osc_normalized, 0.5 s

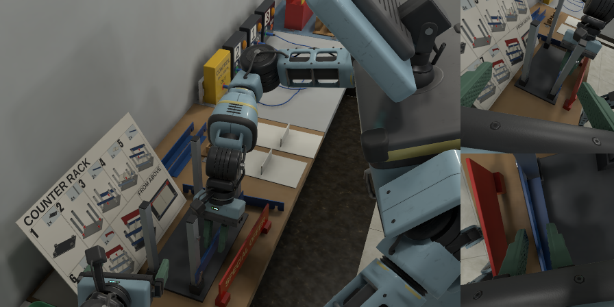R 439 41 82, 8 30 -95, 97 -25 0, 25. L 551 266 264, 5 -91 -40, -100 -5 -1, 110. Base. Camera 294 826 986, 10 -78 -62, -99 -13 -1

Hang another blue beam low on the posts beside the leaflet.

[0.022, -0.060, 0.224, 0.000, 0.000, 0.000, 0.55, 0.000, 0.000, 0.000, 0.000, 0.000, 0.000, -1.00, 0.000, 0.000, 0.000]
